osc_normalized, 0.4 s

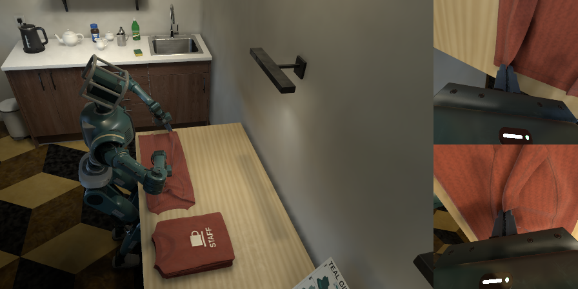R 281 -201 35, 2 -1 -100, 100 0 2, 3. L 390 304 38, 43 -1 -90, -90 1 -43, 4. Base. Camera 213 -1446 1318, 22 75 -62, 97 -24 5

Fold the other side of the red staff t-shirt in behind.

[0.001, 0.000, 0.012, -0.002, 0.031, 0.000, 0.49, -0.021, 0.001, 0.012, 0.000, 0.000, 0.000, 0.50, 0.000, 0.000, 0.000]
